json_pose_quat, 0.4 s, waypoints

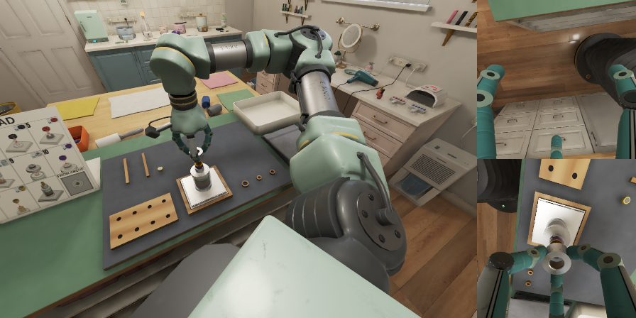R 409 -279 198, 0 0 -100, 79 -62 0, 31, tips 0 -22 146, 20 12 146, -21 13 146. L 368 355 261, 0 0 -100, 0 -100 0, 142, tips 0 82 147, 71 -41 147, -71 -41 147. Base. Head -51 45. Camera 76 -63 552, 44 -55 -71, -77 -63 0
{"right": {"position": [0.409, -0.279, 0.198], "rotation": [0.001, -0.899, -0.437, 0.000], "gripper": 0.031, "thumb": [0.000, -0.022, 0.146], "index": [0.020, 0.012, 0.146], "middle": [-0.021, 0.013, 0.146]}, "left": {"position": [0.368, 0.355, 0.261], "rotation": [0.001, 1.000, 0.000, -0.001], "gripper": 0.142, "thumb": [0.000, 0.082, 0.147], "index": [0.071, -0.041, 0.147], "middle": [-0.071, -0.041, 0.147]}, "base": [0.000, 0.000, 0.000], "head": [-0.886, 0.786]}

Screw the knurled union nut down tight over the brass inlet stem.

{"right": {"position": [0.409, -0.278, 0.174], "rotation": [0.001, -0.900, -0.435, -0.002], "gripper": 0.017, "thumb": [0.000, 0.002, 0.134], "index": [-0.009, -0.005, 0.127], "middle": [0.008, -0.008, 0.126]}, "left": {"rotation": [0.001, 1.000, 0.000, 0.000]}, "base": [-0.001, 0.000, 0.000]}
